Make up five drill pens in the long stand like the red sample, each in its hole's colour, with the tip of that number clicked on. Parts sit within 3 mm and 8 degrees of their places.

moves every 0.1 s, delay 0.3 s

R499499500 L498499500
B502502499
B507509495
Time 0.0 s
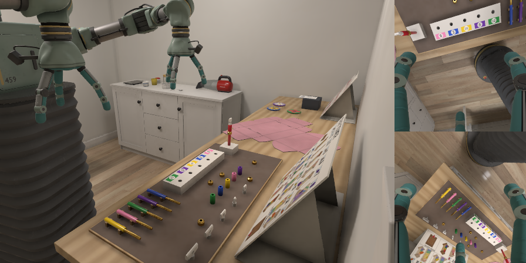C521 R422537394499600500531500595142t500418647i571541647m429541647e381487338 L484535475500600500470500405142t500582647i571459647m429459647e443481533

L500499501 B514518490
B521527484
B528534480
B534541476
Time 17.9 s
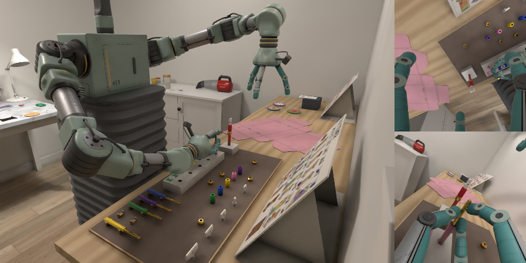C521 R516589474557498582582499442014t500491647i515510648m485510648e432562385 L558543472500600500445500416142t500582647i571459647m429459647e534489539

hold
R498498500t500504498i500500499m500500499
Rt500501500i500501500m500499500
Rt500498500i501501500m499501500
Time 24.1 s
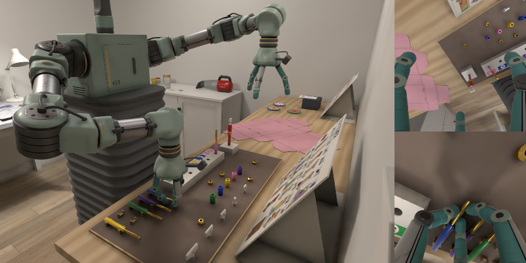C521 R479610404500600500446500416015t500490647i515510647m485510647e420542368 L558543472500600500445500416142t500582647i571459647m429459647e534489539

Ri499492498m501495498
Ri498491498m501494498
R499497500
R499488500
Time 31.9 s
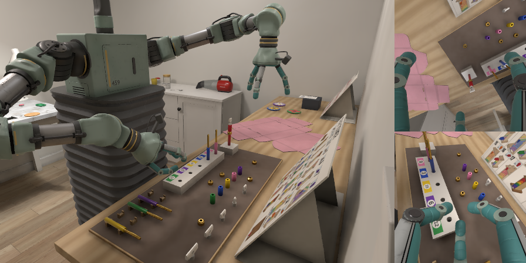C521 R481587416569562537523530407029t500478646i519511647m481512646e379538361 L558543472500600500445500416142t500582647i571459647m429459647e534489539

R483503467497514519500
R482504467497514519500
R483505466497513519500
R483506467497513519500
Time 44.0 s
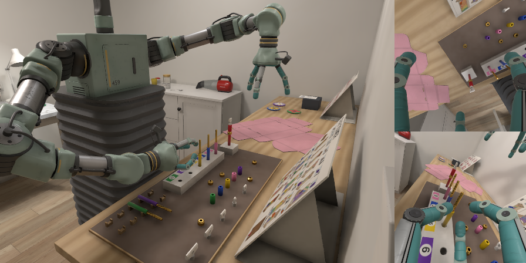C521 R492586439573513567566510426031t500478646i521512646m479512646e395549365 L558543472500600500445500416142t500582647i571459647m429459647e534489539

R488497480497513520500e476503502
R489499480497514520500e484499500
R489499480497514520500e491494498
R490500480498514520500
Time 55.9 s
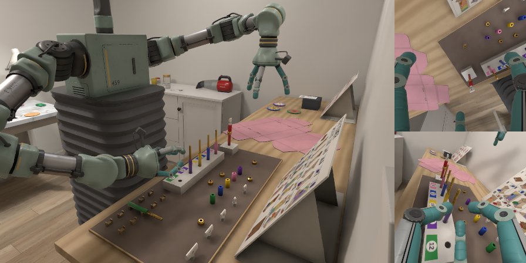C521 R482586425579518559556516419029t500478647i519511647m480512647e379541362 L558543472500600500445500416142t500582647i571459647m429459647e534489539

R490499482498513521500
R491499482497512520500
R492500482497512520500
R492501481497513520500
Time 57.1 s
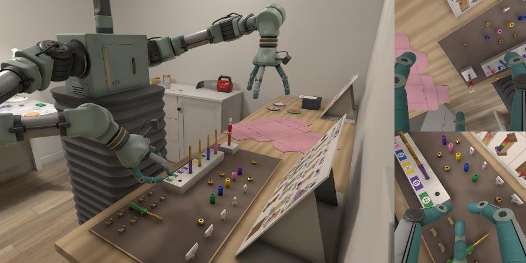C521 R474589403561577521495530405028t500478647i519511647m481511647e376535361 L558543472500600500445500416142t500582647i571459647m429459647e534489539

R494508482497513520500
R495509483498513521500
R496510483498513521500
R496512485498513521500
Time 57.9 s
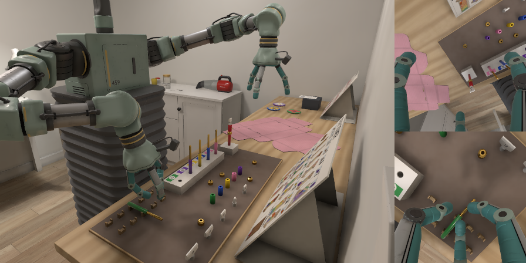C521 R469596390520598504456513411028t500478647i519511647m481511647e395531359 L558543472500600500445500416142t500582647i571459647m429459647e534489539

hold
hold
hold
hold
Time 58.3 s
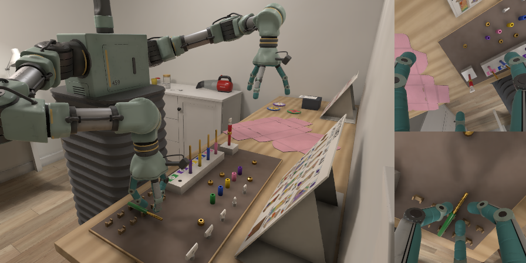C521 R469601387501600500445500417028t500478647i519511647m481511647e404531361 L558544472500600500445500416142t500582647i571459647m429459647e534489539

R499510502
R499520502501499500500
R499524502
R499519501
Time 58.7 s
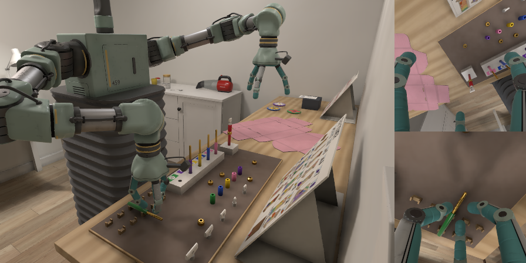C521 R469601387500600499444500417028t500478647i519511647m481511647e404531361 L558543472500600500445500416142t500582647i571459647m429459647e534489539

R499512501
R499506501
hold
hold
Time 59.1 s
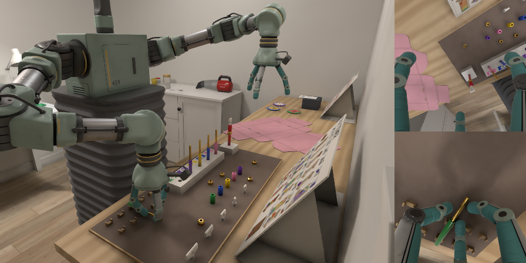C521 R468609388500600500445500416028t500478647i519511647m481511647e404536362 L558543472500600500445500416142t500582647i571459647m429459647e534489539

hold
Rt500506500i496498500m504498500
hold
Rt500506500m504498500
Rt500507499
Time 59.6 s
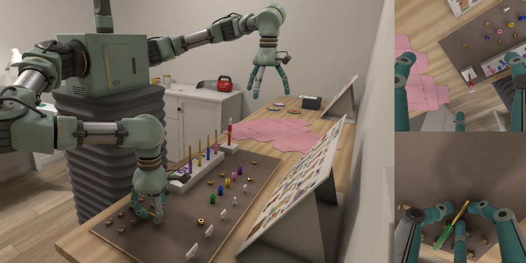C521 R468610388500600500445500416027t500479647i518511647m481511647e404536362 L558543472500600500445500416142t500582647i571459647m429459647e534489539

Rt500508498m501499500
Rt500509498
Rt500508498
Rt500508498i500498499m501498499
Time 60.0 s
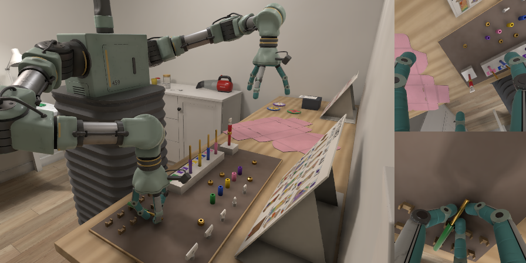C521 R468610388500600500445500416016t500488646i515509647m485509647e404536362 L558543472500600500445500416142t500582647i571459647m429459647e534489539

Rt500508497i500496499m501497499
Rt500509497i500494499m502495499
Ri500492499m502494499
Ri499492498m502493498
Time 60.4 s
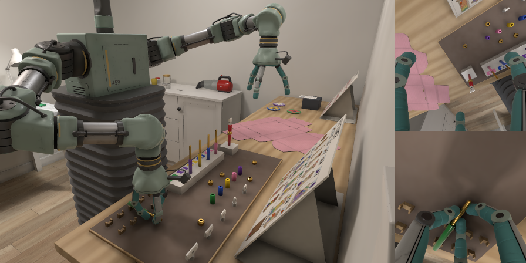C521 R468610388500600500445500416015t500491646i515511647m485510647e404536362 L558543472500600500445500416142t500582647i571459647m429459647e534489539

Ri498491498m502491498
R499498500
R499489500
R499479501500499499500
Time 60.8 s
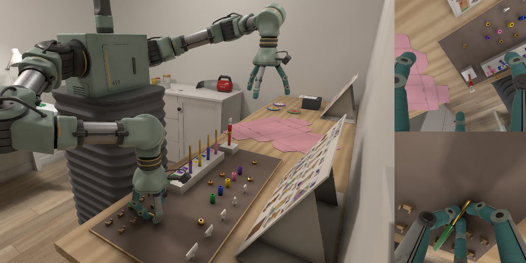C521 R468610388500600500445500417014t500491647i515510647m485509647e404536362 L558543472500600500445500416142t500582647i571459647m429459647e534489539

R500472504500496493500
R500472507501492487500
R501473509501489482500
R501475510501488481500
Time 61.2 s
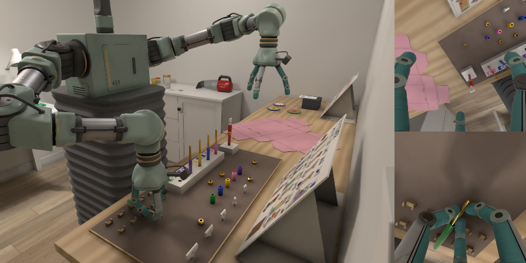C521 R469605388502600500446501416014t500491648i515509647m485509647e403533361 L558543472500600500445500416142t500582647i571459647m429459647e534489539

R502475512501488480500
R502476513502488480500
R503477515502487480500
R504479516502487480500
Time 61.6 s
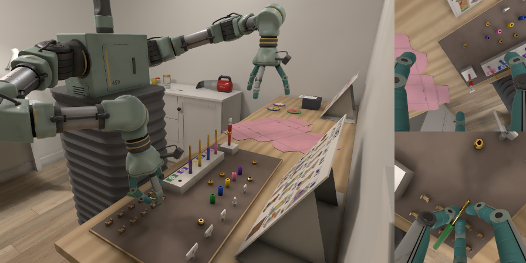C521 R470596391523597503459513409014t500491648i515509647m485509647e392532359 L558543472500600500445500416142t500582647i571459647m429459647e534489539

R505481518502488480500
R505483518502488480500
R505485519501488480500
R505486519501488480500
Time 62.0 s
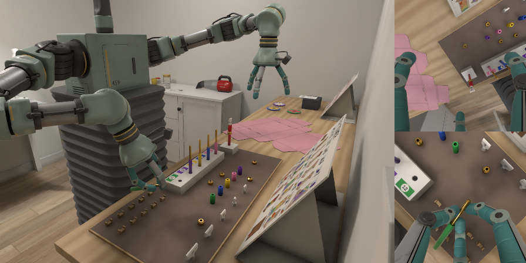C521 R472589396545589511478523405014t500491648i515509647m485509647e382532359 L558543472500600500445500416142t500582647i571459647m429459647e534489539

R506486520501488480500
R506487520502488480500
R506488521502487480500
R506488520502488480500
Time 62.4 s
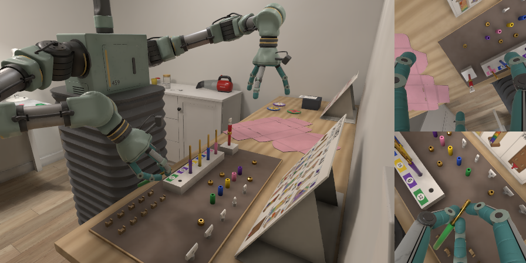C521 R475583403564574521500527404014t500491648i515509647m485509647e375534360 L558543472500600500445500416142t500582647i571459647m429459647e534489539

R506489520502488480500
R506489520501488480500
R506491519501488480500
R506491518501488480500
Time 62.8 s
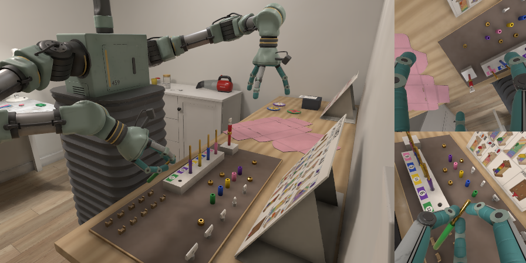C521 R477580410575559532518527406014t500491648i515509647m485509647e370536362 L558543472500600500445500416142t500582647i571459647m429459647e534489539

R506494518502488481500
R506496516502488482500
R506498515502490482500
R505499512501491483500e528481491
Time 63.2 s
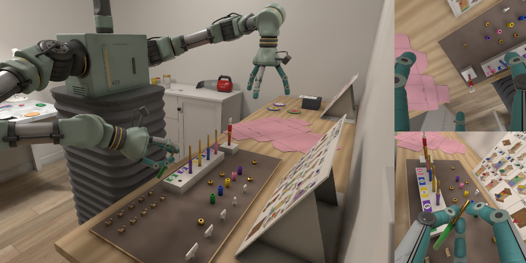C521 R480577416581540544538522410014t500491648i515509647m485509647e369538362 L558543472500600500445500416142t500582647i571459647m429459647e534489539

R504500512501491483500e528490494
R503501512501489483500e529496496
R503503512501488482500e529506499
R503504511501487481500
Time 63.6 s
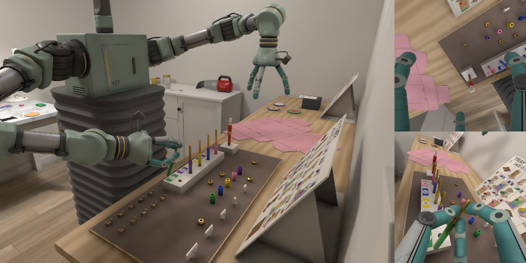C521 R482576420581522554552514416014t500491648i515509647m485509647e377533360 L558544472500600500445500416142t500582647i571459647m429459647e534489539

R502505509501489482500
R501503506501492488500
hold
hold
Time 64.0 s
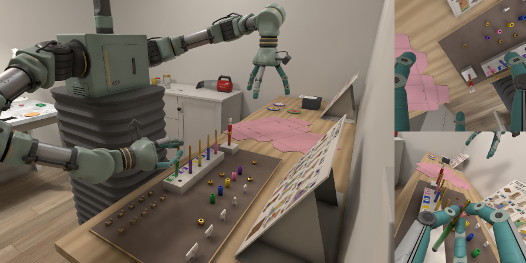C521 R483577424576504565565503424014t500491648i515509647m485509647e386536360 L558543472500600500445500416142t500582647i571459647m429459647e534489539

hold
R497505500499500499500
R496511499498500498500
R496513499
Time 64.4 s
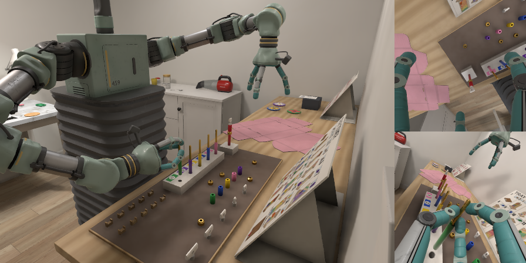C521 R483578425573500568568500427014t500491648i515509647m485509647e388537360 L558543472500600500445500416142t500582647i571459647m429459647e534489539

R498510500499500498500
R499507500
R499508501
R499509501
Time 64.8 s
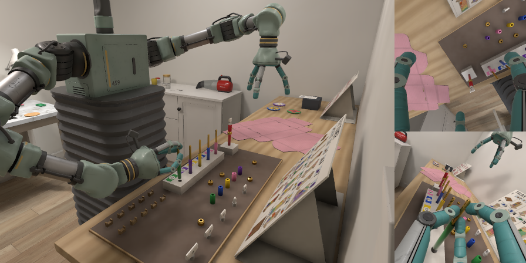C521 R482582424573499568568497427014t500491648i515509647m485509647e388539361 L558543472500600500445500416142t500582647i571459647m429459647e534489539

R500510501
R500511501
R499510501
R499508501
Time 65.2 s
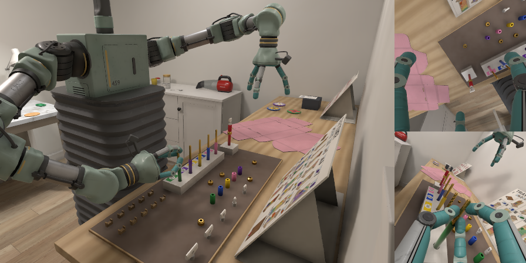C521 R482586424573499568568497427014t500491648i515509647m485509647e389541361 L558543472500600500445500416142t500582647i571459647m429459647e534489539

R499505501
hold
R500501501
hold
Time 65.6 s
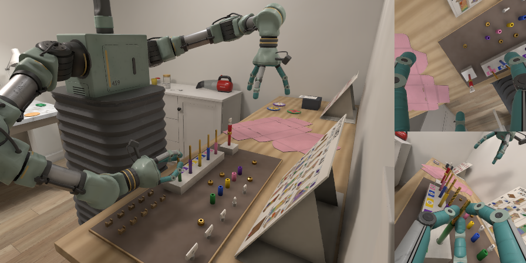C521 R482588424573499568568497427014t500491648i515509647m485509647e390543362 L558543472500600500445500416142t500582647i571459647m429459647e534489539

hold
hold
Rt500507497i500500499m500500499
R499498501t500502499i500499500m500500499
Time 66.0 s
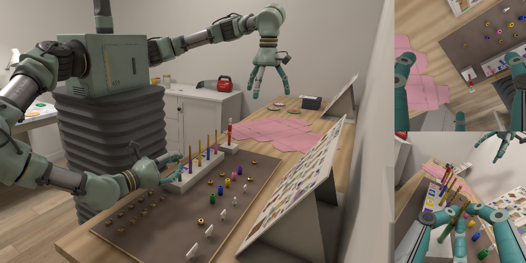C521 R482589424573499568568497427014t500491648i515509647m485509647e390544362 L558543472500600500445500416142t500582647i571459647m429459647e534489539

Rt500499500i501500500m499500500
Rt500497500i502499500m498500500
Rt500496500i503500500m497500500
Rt500496500i505502500m496501500
Rt500485499i510505500m491505500
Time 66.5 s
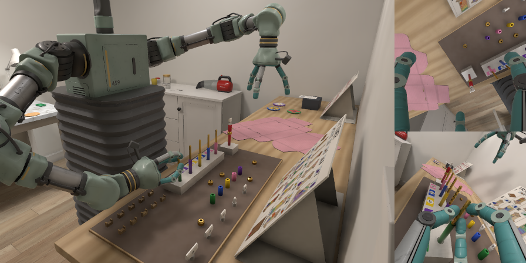C521 R482589424573499568568497427017t500489648i515510647m484510647e390544362 L558543472500600500445500416142t500582647i571459647m429459647e534489539

Rt500483499i512506500m489506500
Ri507504500m493504500
Rt500494499i502501499m498501499
hold
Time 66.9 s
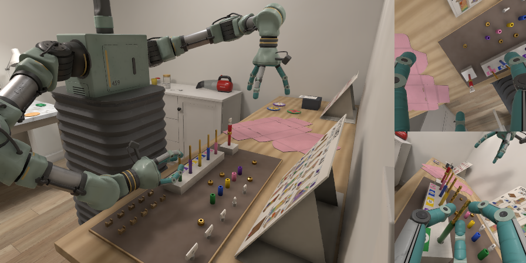C521 R482589424573499568568497427037t500476647i524514647m477513647e390544362 L558543472500600500445500416142t500582647i571459647m429459647e534489539

Ri499499500
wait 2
R498498500
R492498494
R485496488501501501500
R482494485502505505500
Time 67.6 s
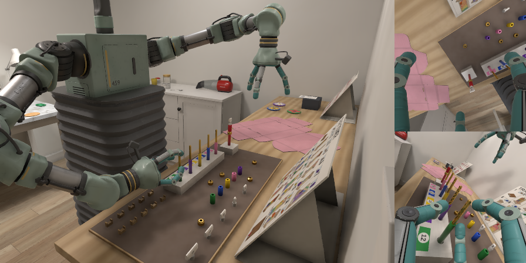C521 R482589424573499568568497427043t500470646i526515647m475514646e390544362 L558543472500600500445500416142t500582647i571459647m429459647e534489539

R484492485504509509500
R490491487506513512500
R496492487507515514500
R500493488508516515500
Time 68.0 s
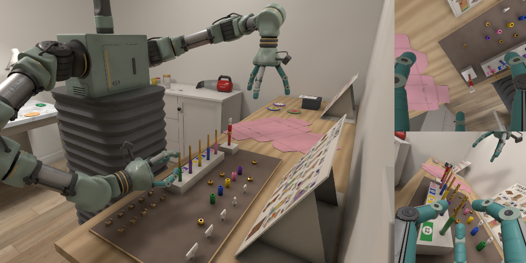C521 R477587418578502563563503422043t500470646i526515647m475514646e383540361 L558543472500600500445500416142t500582647i571459647m429459647e534489539

R503494487508516515500
R504496487508516515500
R505497487507516515500e486501503
R505498489506514514500
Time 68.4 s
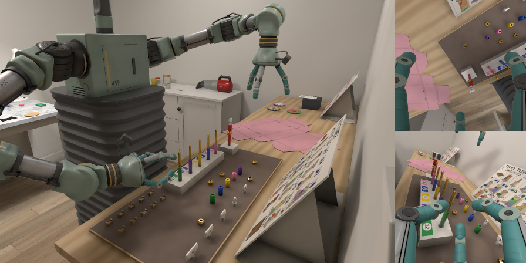C521 R477586414586510550547519414043t500470646i526515647m475514646e374538362 L558543472500600500445500416142t500582647i571459647m429459647e534489539

R504498491506512512500
R504499493506511511500
R505499493506512511500
R507499491506513512500
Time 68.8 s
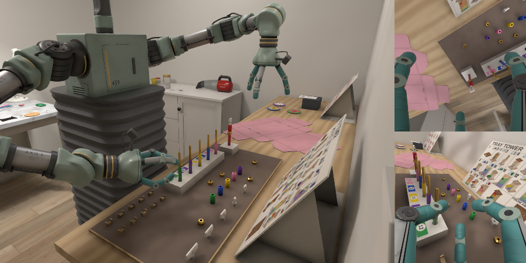C521 R479586409591522536528532410043t500470646i526515647m475514646e369539363 L558543472500600500445500416142t500582647i571459647m429459647e534489538

R508500490506514514500
R508501489507515515500
R508502489507516516500
R507503489507516516500
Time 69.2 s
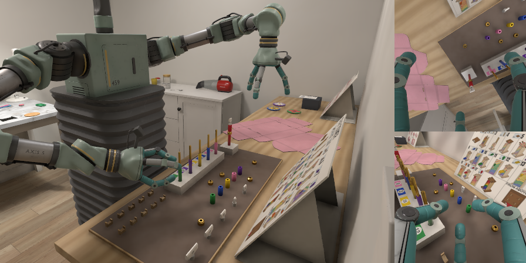C521 R482586406592532525510542410043t500470646i526515647m475514646e373534361 L558543472500600500445500416142t500582647i571459647m429459647e534489539

R508502489508516516500
R508502489508516516500
R509502489508516516500
R509502490507516516500
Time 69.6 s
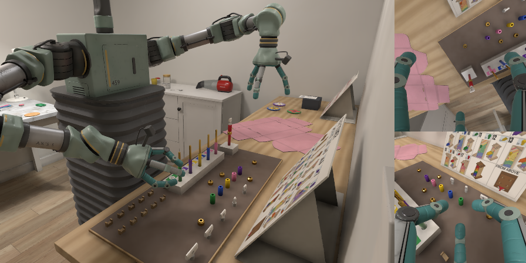C521 R484587401588547511485549414043t500470646i526515647m475514646e382527359 L558543472500600500445500416142t500582647i571459647m429459647e534489539

R509503490507516516500
R510503490507516516500
R510503490508516516500
R510503490508516516500
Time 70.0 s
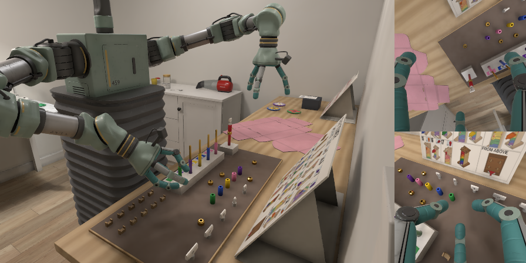C521 R488589397578562500460551424043t500470646i526515647m475514646e392520358 L558543472500600500445500416142t500582647i571459647m429459647e534489539

R509504490507516516500e535479506
R509504490507516516500e535482508
R509504491507516516500e534485509
R510504491508516515500e531490509
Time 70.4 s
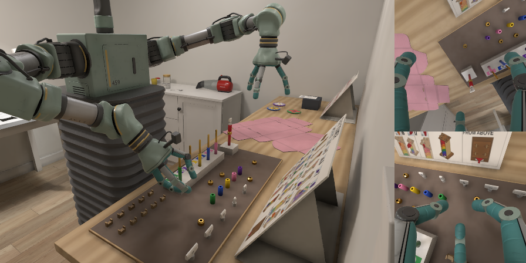C521 R491591393565576493437548438043t500470646i526515647m475514646e404512359 L558543472500600500445500416142t500582647i571459647m429459647e534489539

R510505491508516515500e530490509
R509506491508516515500e531490511
R509506491507516516500e532491512
R509508491507516516500e531499512
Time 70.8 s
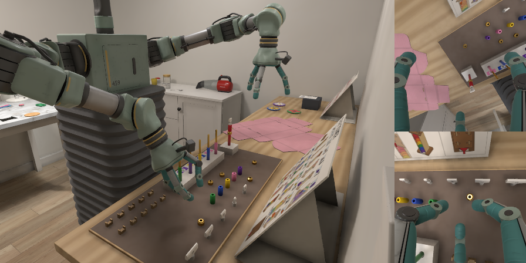C521 R495593389545589490417538459043t500470646i526515647m475514646e414508362 L558543472500600500445500416142t500582647i571459647m429459647e534489539

R509508491507516516500e530505512
R508509492508516515500e530504513
R507510493508516515500e530506514
R507511494507516515500
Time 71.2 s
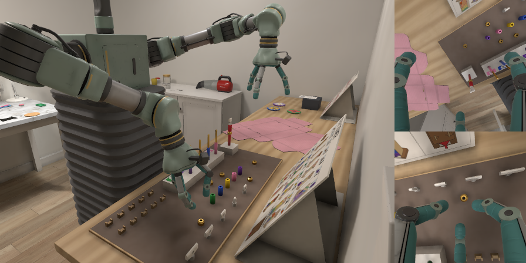C521 R497596386528595490406525476043t500470646i526515647m475514646e424506366 L558543472500600500445500416142t500582647i571459647m429459647e534489539

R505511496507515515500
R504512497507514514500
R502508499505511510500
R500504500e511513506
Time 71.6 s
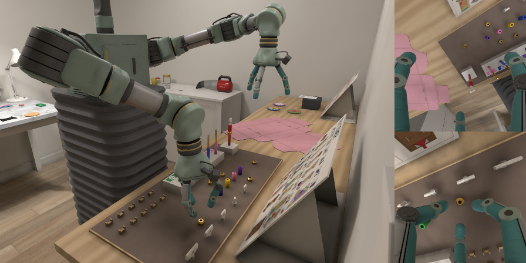C521 R500600383509600496400509496043t500470646i526515647m475514646e434508371 L558543472500600500445500416142t500582647i571459647m429459647e534489539

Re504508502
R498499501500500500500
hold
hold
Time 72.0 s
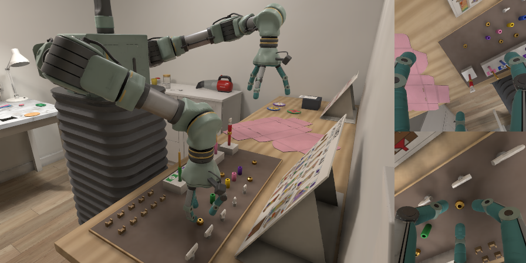C521 R500603383500600500400500506043t500470646i526515647m475514646e438511373 L558544472500600500445500416142t500582647i571459647m429459647e534489539

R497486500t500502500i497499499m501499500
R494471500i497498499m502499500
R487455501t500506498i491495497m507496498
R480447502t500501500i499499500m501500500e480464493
